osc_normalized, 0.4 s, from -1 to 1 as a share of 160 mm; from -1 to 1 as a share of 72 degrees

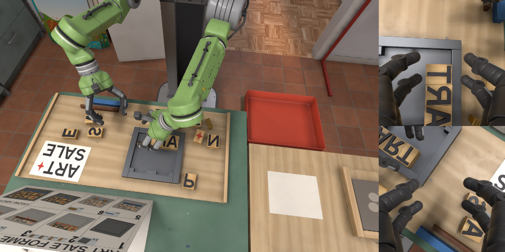R 544 -193 121, 41 29 -87, 58 -82 0, 60, tips 18 -38 147, 18 38 147, -18 38 147, -18 -38 146. L 579 -72 77, -9 -52 -85, -100 1 9, 60, tips 18 38 147, 18 -38 147, -18 -38 147, -18 38 146. Base. Camera 890 88 751, -47 -3 -88, -11 99 3

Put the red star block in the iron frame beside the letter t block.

[0.000, 0.000, 0.000, 0.000, 0.000, 0.000, 0.05, 0.000, 0.000, 0.000, 0.000, 0.000, 0.000, 0.000, 0.000, 0.000, 0.000, 0.000, 0.000, -0.198, 0.444, 0.196, 0.009, -0.016, -0.039, 0.05, 0.000, 0.000, 0.000, 0.000, 0.000, 0.000, 0.000, 0.000, 0.000, 0.000, 0.000, 0.000, 0.000, 0.000, 0.000]
